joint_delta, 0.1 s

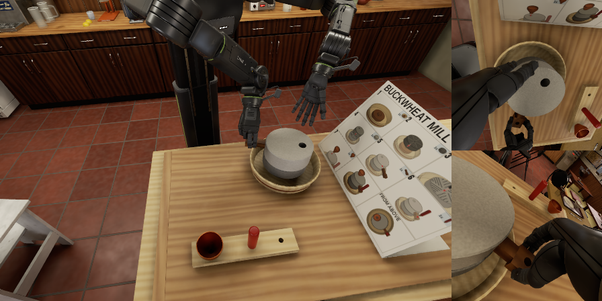R joints 98 0 -132 101 63 -77 151, 467 -17 121, 3 4 -100, 77 -63 0, 28, tips 13 17 104, 19 58 105, 5 57 105, -9 36 47, -18 35 43. L joints 74 58 -89 108 89 -46 161, 526 126 228, 41 -87 -28, 12 -25 96, 40, tips 58 -74 73, 29 -122 79, 5 -131 83, -19 -123 80, -41 -103 70. Torso joints 833. Base. Camera 894 -334 633, -62 31 -73, 47 88 -2

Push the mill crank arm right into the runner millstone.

R509556478523407571404485t502536485i499481494m500484493r500499500l500500500 L498499499498500502498499t500500500i500499498m500499498r500500499l500500499 T501 B500500500
